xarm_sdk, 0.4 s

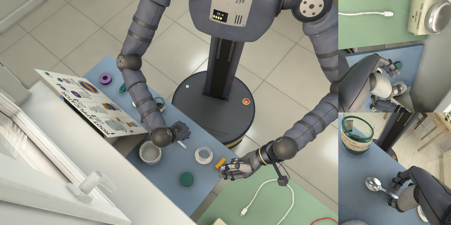R 439 -92 17, 10 -4 -99, -92 38 -11, 24, tips 15 27 124, 24 66 125, 6 66 126, -10 40 66, -21 39 60. L 557 122 156, 34 -93 -10, -18 -17 97, 24, tips 15 -27 125, 24 -66 125, 6 -66 125, -10 -40 66, -22 -39 60. Base. Camera 809 60 1144, -38 -17 -91, -31 95 -5
right.set_servo_cartesian([439.2, -92.4, 16.6, -174.0, 0.2, -112.6])
right.set_gripper_position(209)
right.move_thumb(14.8, 27.4, 124.1)
right.move_index(23.5, 66.0, 125.3)
right.move_middle(6.0, 66.0, 125.6)
right.move_ring(-10.0, 40.1, 66.0)
right.move_little(-21.4, 38.9, 59.6)
left.set_servo_cartesian([556.7, 121.6, 155.9, 96.1, -13.0, 18.7])
left.set_gripper_position(214)
left.move_thumb(14.6, -27.0, 124.5)
left.move_index(24.0, -66.2, 125.5)
left.move_middle(5.8, -66.2, 125.5)
left.move_ring(-10.0, -40.0, 65.8)
left.move_little(-21.5, -39.0, 59.8)
base.move(0.0, 0.0, 0.0)

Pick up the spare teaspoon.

right.set_servo_cartesian([440.3, -92.4, 16.4, -173.9, 0.2, -112.6])
right.set_gripper_position(109)
right.move_thumb(14.8, 32.4, 124.1)
right.move_index(23.5, 60.9, 125.3)
right.move_middle(6.0, 59.1, 125.7)
right.move_ring(-10.1, 40.1, 66.1)
right.move_little(-21.1, 39.0, 59.7)
left.set_servo_cartesian([556.8, 121.6, 156.2, 96.1, -13.0, 18.7])
left.set_gripper_position(212)
left.move_thumb(14.6, -26.6, 124.3)
left.move_index(23.4, -66.8, 125.7)
left.move_middle(5.8, -66.0, 125.3)
left.move_ring(-10.1, -40.1, 65.2)
left.move_little(-20.9, -39.0, 59.0)
